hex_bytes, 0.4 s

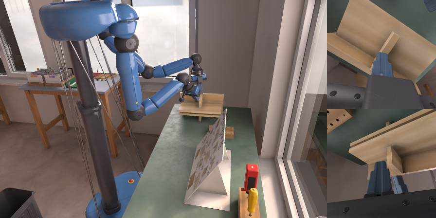R 173 640 1369, 41 78 47, -81 8 57, 0. L 212 648 1482, 14 98 -12, -98 13 -12, 0. Base. Camera 1648, -3 46 89, 100 6 0

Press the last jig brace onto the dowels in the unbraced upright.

5C98A3A297036E088FFCC7667AB796A2CAA1246FFD800800800
